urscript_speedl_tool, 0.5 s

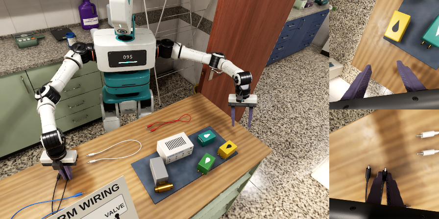R -368 907 496, 0 100 -1, 100 0 7, 11. L 464 788 766, 21 95 -22, -92 27 29, 67. Base. Camera 919, 5 68 73, 100 -8 0

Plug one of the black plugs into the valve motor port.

speedl(in_tool([-0.012, 0.000, -0.079, 0.00, 0.00, 0.00]), a=5) # right
rq_move(255) # right
speedl(in_tool([0.000, 0.000, 0.000, 0.00, 0.00, 0.00]), a=5) # left
rq_move(121) # left
set_base([0.000, 0.000, 0.000])
